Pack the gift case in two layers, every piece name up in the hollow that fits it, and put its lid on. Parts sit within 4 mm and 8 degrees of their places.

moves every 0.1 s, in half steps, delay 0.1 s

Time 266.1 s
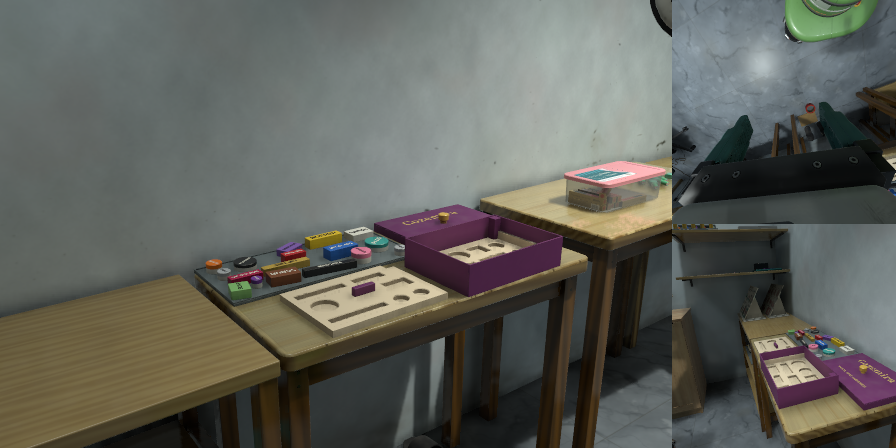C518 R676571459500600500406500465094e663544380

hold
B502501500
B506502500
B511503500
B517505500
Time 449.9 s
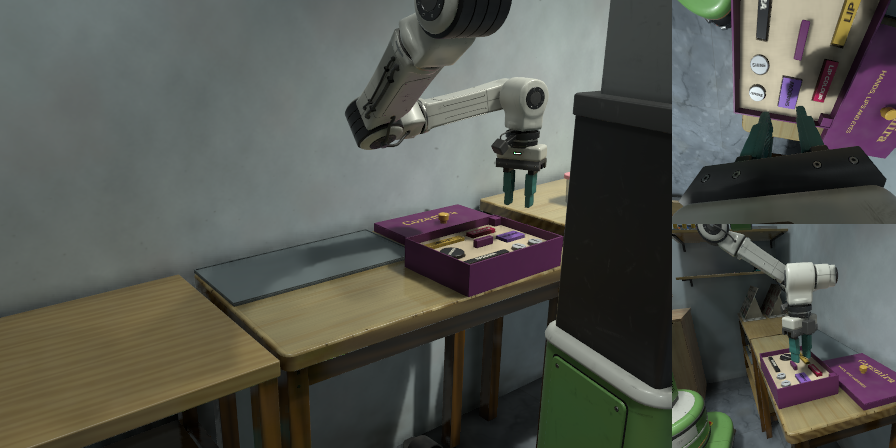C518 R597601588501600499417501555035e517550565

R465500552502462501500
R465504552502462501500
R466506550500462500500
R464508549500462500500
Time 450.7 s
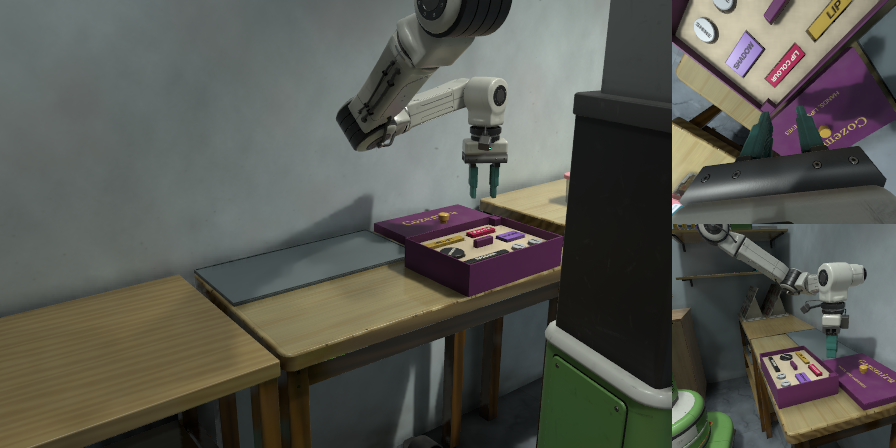C518 R582603610501600499400501502035e514550563

R466510550500464500500
R466510550500464500500
R466512550500462500500
R466514550502462501500
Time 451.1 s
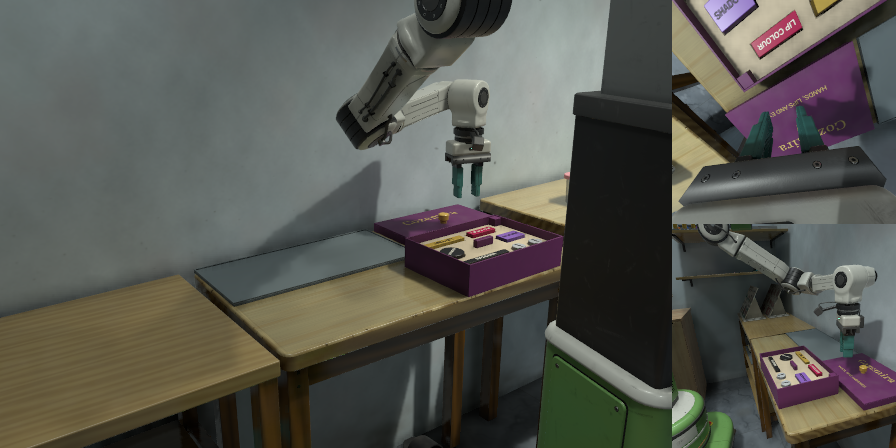C518 R575605620501600500403501475035e514549564

R465516552502462501500
R467520546500470500500
R474528538500482500500
R483526524
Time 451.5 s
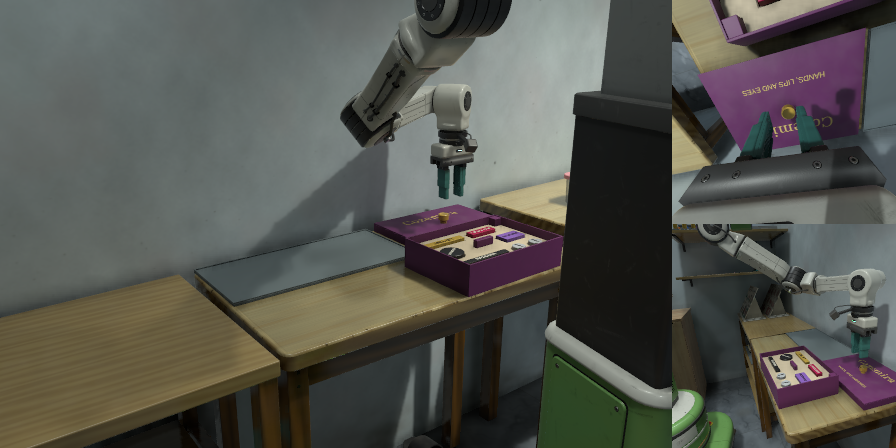C518 R568609631501600500413501450035e516548566

R492512510502498501500e501494504
R497502503
hold
hold
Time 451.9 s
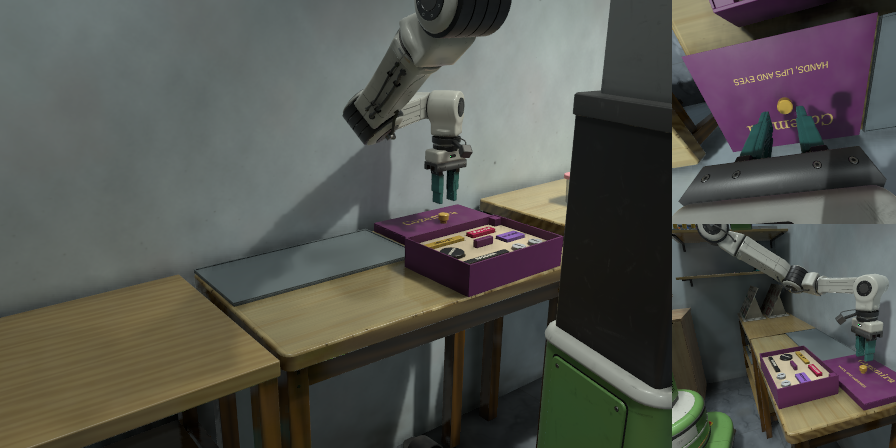C518 R565613634501600500415501447035e517547567

R500514500
R498530499
R499542497
R501546498
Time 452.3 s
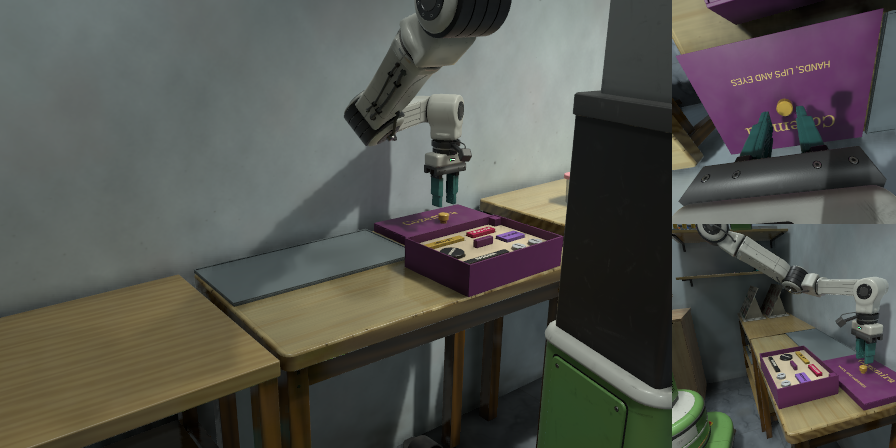C518 R565616634500600500415500447035e518548566

R500542500
R500530500
R500514500500500500500
hold
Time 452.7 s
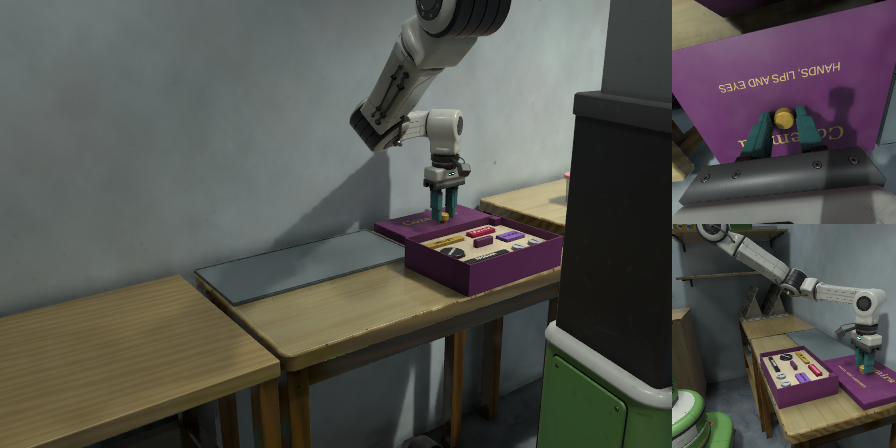C518 R565624634500600500415500447035e521551565

hold
hold
R500500500500500500481
hold
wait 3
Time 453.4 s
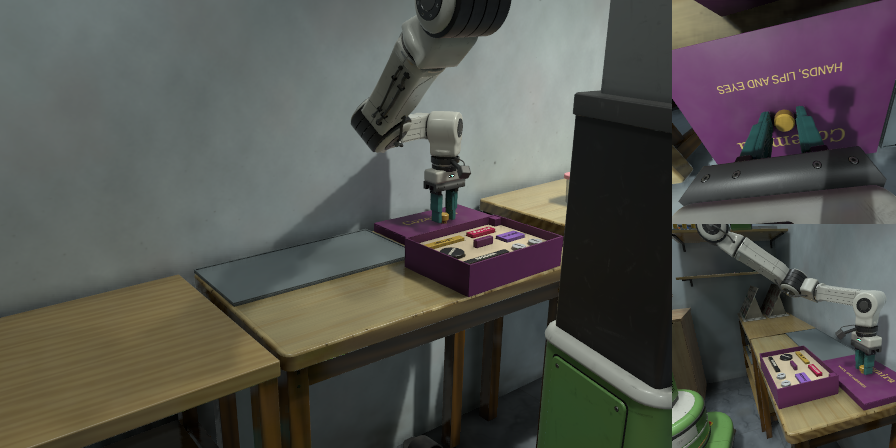C518 R565625634500600500415500447035e521551566

hold
hold
hold
R500488500
R502470501
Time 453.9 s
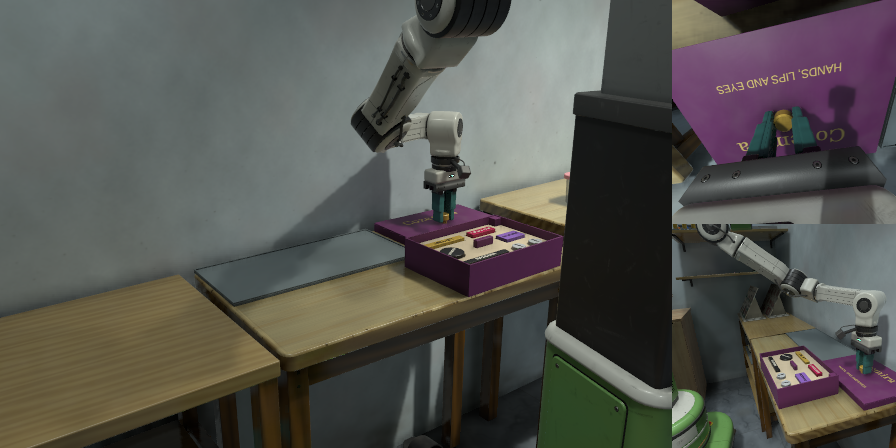C518 R565625634500600500415500447025e521551566

R502444501
R502422501e475476511
R499416489e468478506
R498426470e465490492
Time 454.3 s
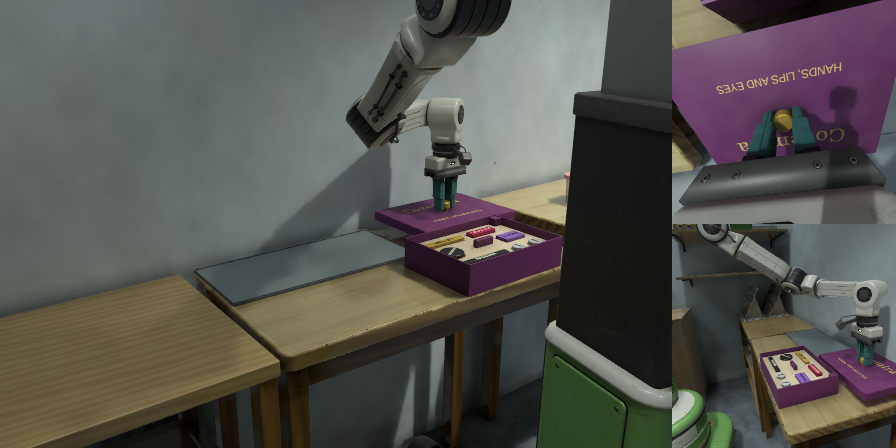C518 R565612634500600500415501447025e516547567

R498444444e460508474
R498462419e457522460
R500478403498498499500e457534447
R500490396e463538441
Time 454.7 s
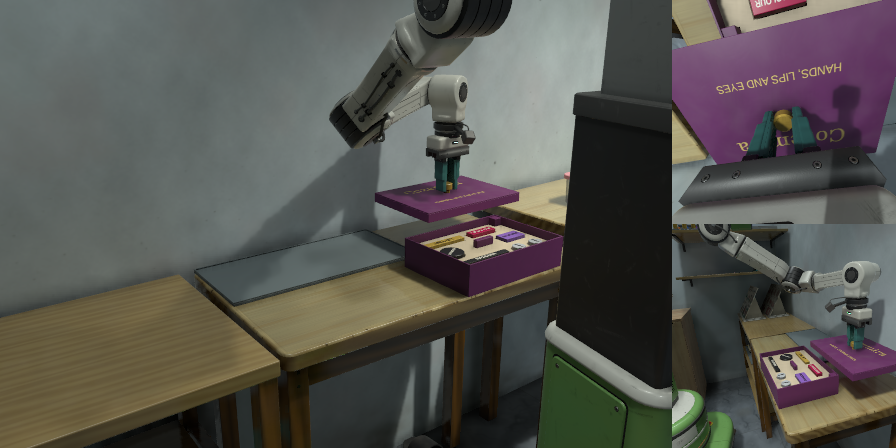C518 R565601621501600501415501447025e507551559

R498496396e459526446
R498500396e447502458
R498504396e447494463
R498504396498498499500e451492464
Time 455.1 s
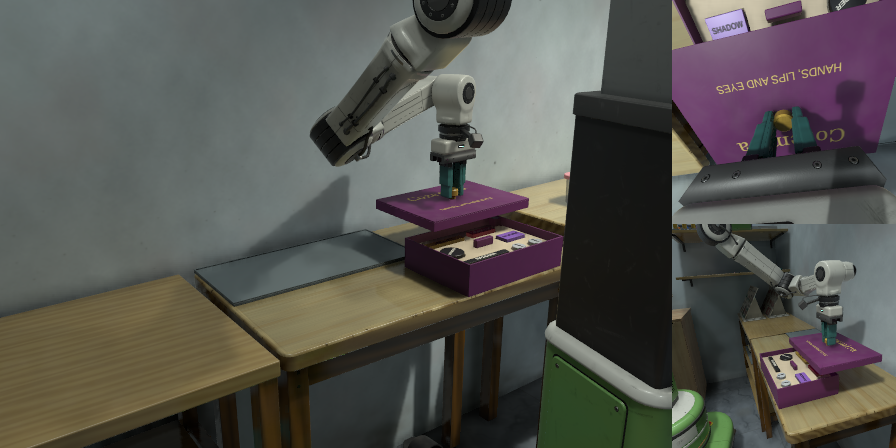C518 R564601602501600501416501446025e499554551

R498506396e456494462
R497508398e466504457
R498514413e479512457
R499524441
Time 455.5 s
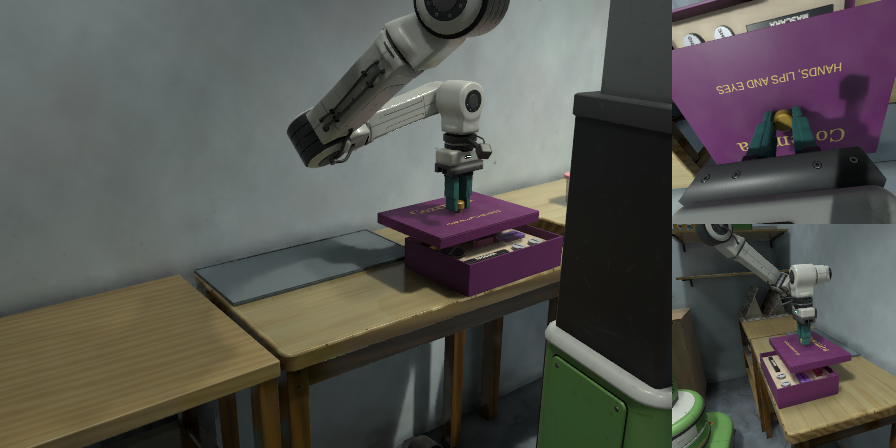C518 R564602580501600500416501446025e490554542

R501522466
R501510485
hold
hold
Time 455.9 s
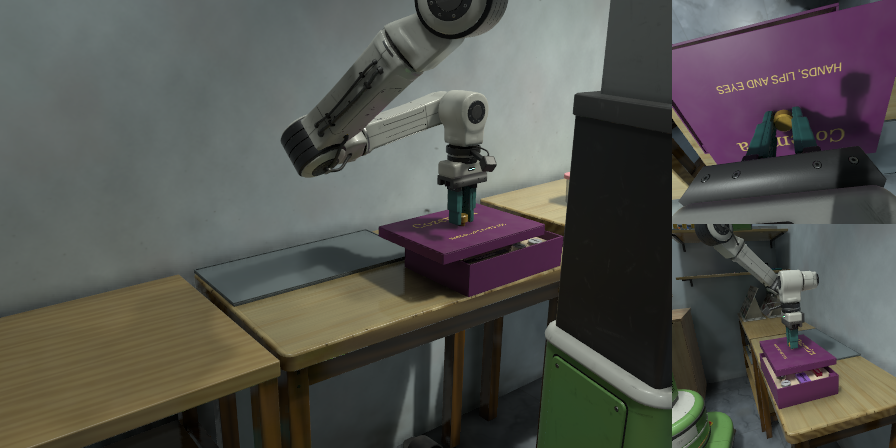C518 R564606571501600500416501446025e488556536

R523500508
R546500514
R557502513
R552504514
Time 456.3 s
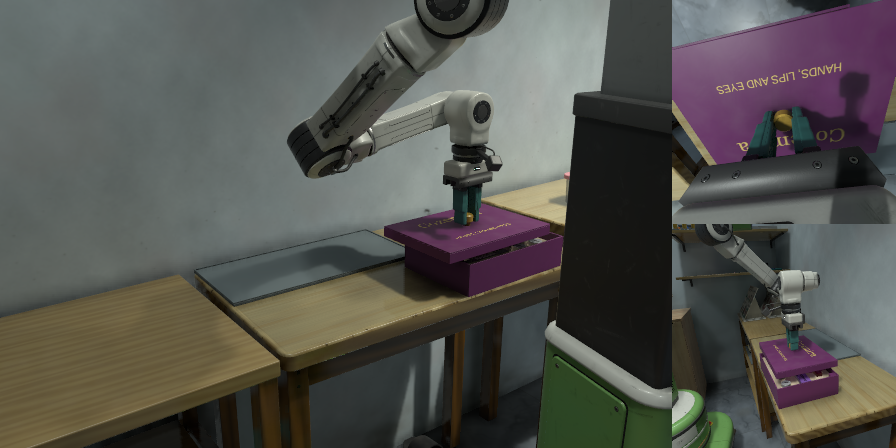C518 R568606573501600500416500446025e492557540

R538506511
R523506506
R510504501501500498500
hold
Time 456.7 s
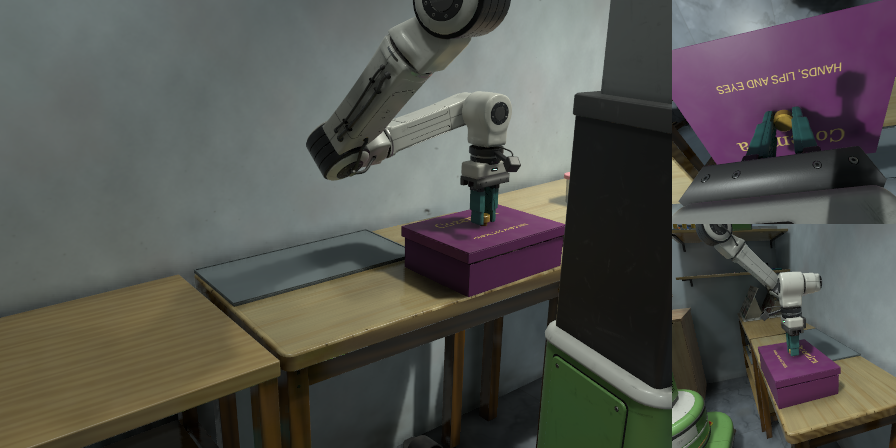C518 R576607575501600500416501446025e500560544

hold
R500498500
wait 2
R500500500
R498502499
R499504497
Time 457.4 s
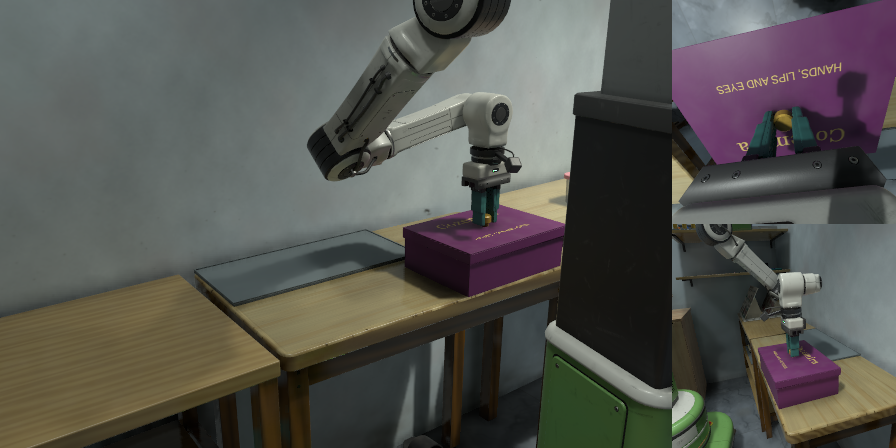C518 R577607575502600500416501446025e500560544

R500504500
R502504501
R500506500
R501508498
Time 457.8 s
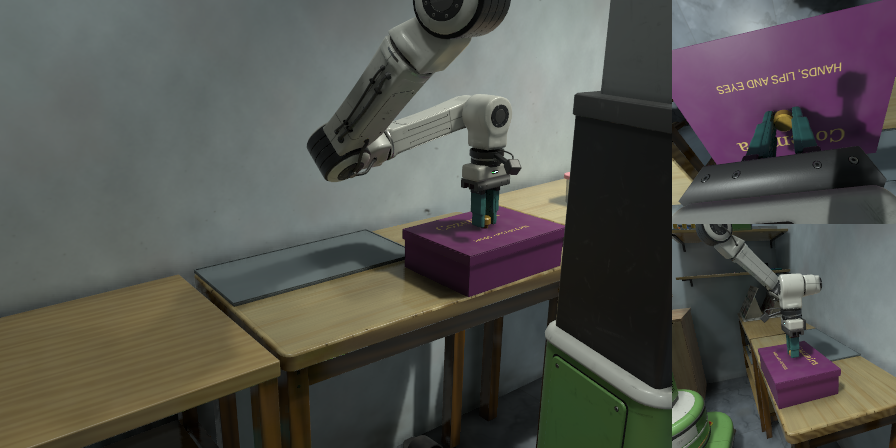C518 R577609575501600500416501445025e500560544

R500510500e499498502
R500510500
R500510500
R500510500
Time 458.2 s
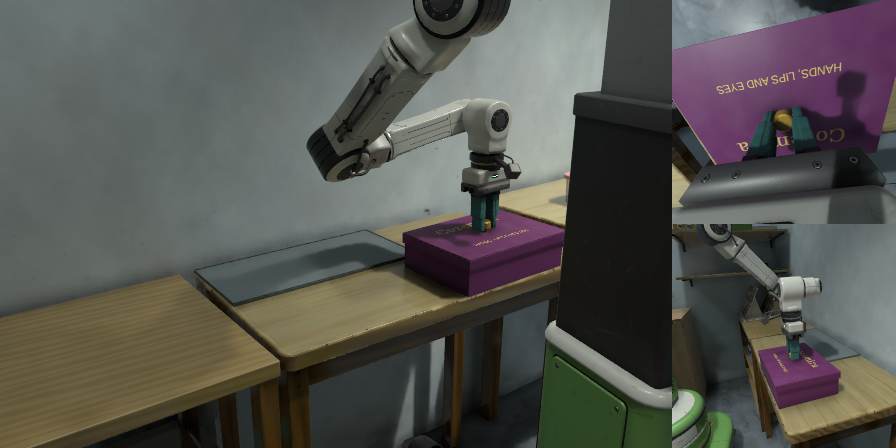C518 R577611575501600500416501446025e499560544

R500510500
R501510498
R501506498
R500498500500500500500
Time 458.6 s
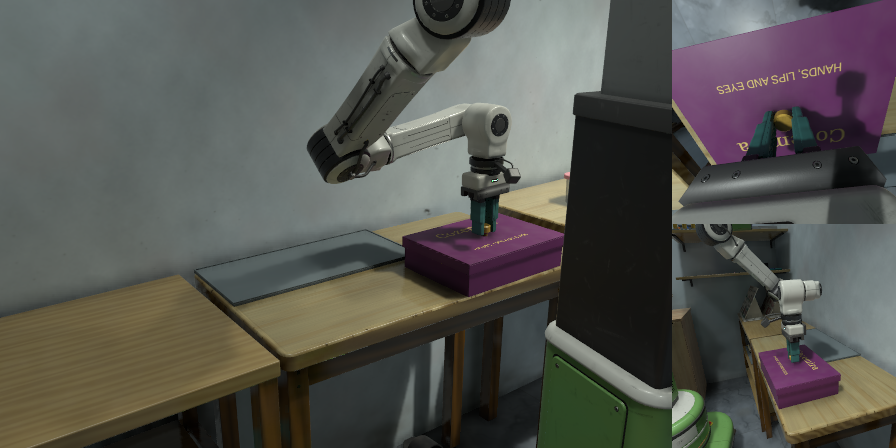C518 R577613575501600500416501446025e500561543

R500498500
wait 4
R500498500500500500515
R500500500
hold
hold
hold
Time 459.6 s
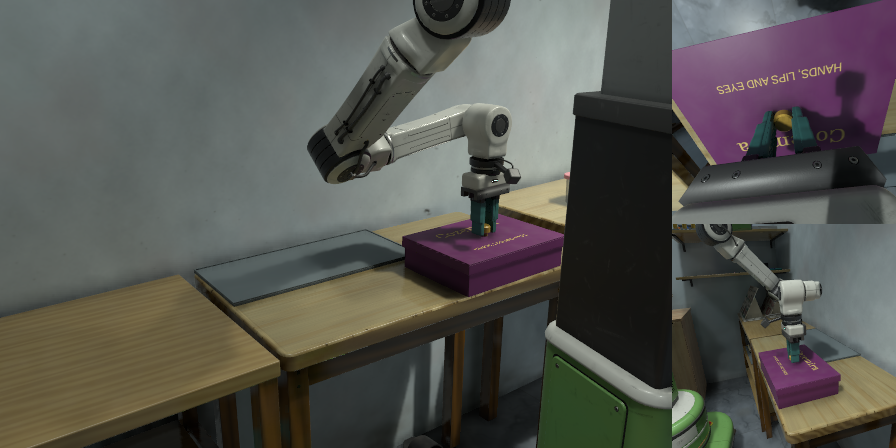C518 R577613575501600500416501446026e500561543

hold
hold
R502486501
R502468501
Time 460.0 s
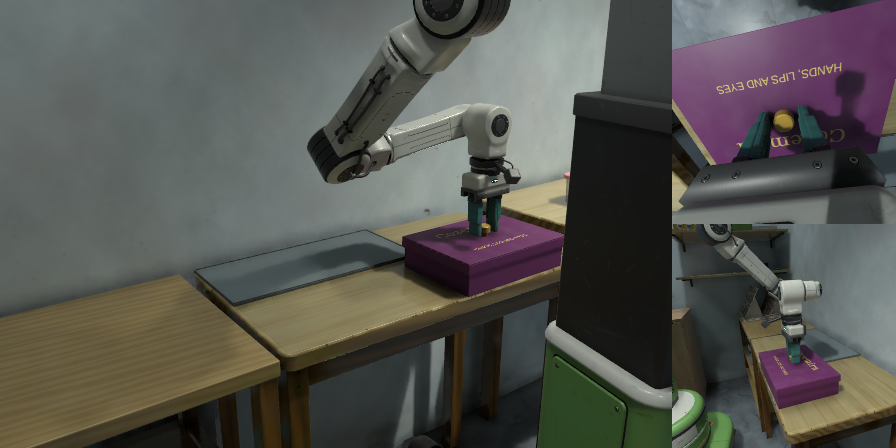C518 R577613575501600500416501446040e500561543

R500444500e490470530
R497422497e476434557
R494408487e468408569
R491408476e467396567
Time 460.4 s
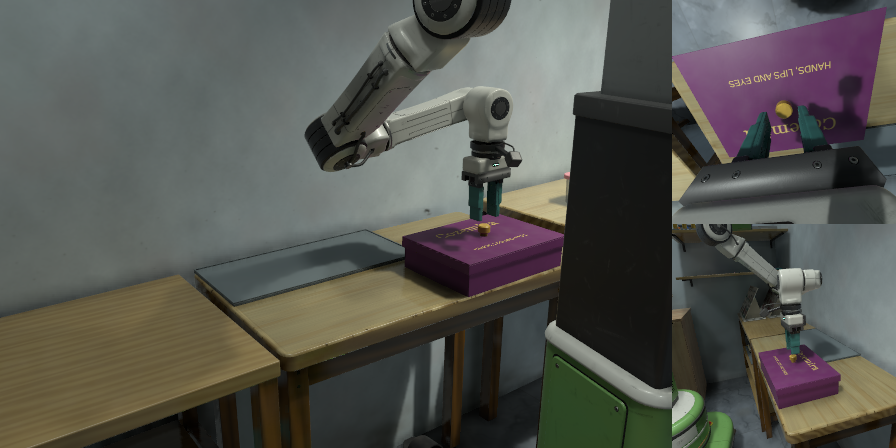C518 R577602575501600500416501446040e498554550

R490424469e472416545
R491444471e478442526
R494468481e487466513
R496488492
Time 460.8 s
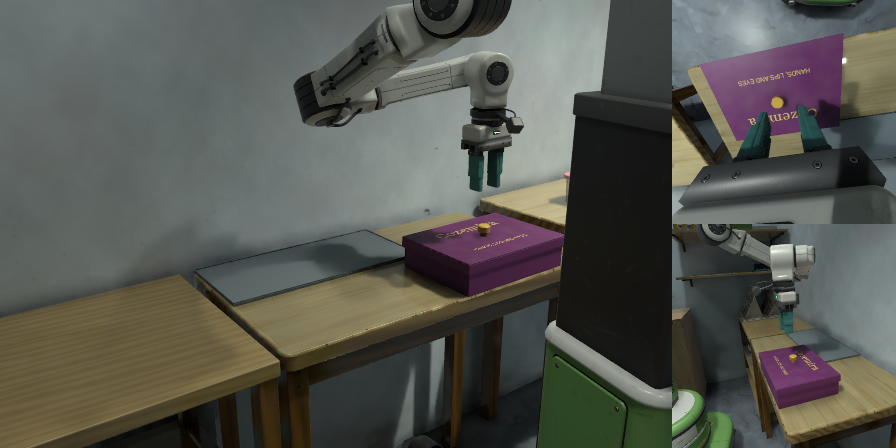C518 R574585569501600500416501446040e492535560

R499498497
hold
hold
hold
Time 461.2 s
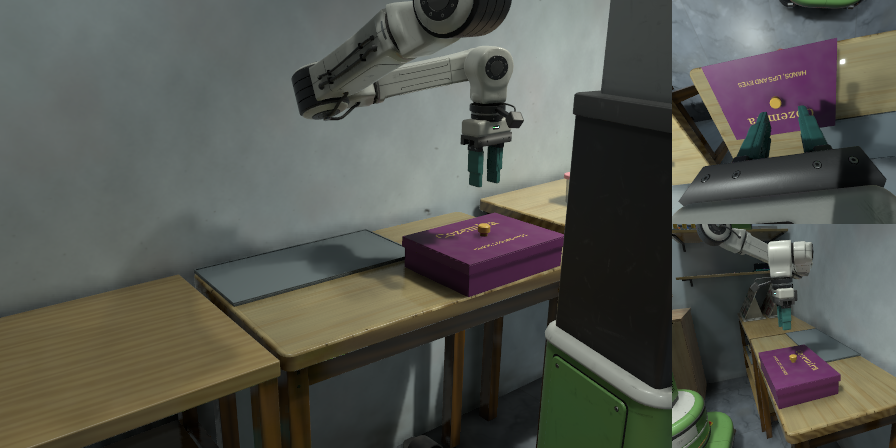C518 R574584568501600500416501446040e492534560

hold
hold
hold
hold
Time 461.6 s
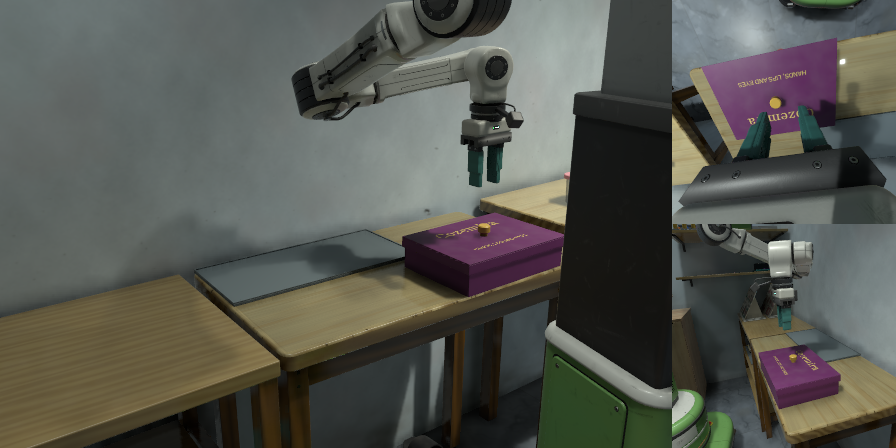C518 R574584568501600500416501446040e492534560

hold
hold
hold
hold
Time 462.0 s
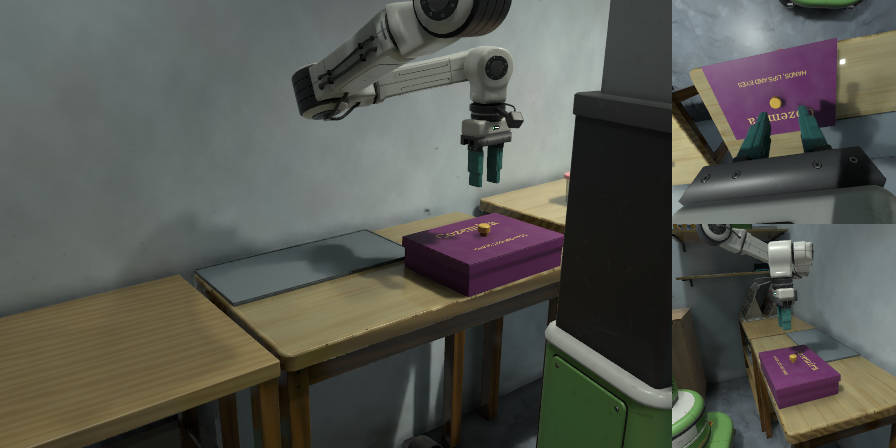C518 R574584568501600500416501446040e492534560

done
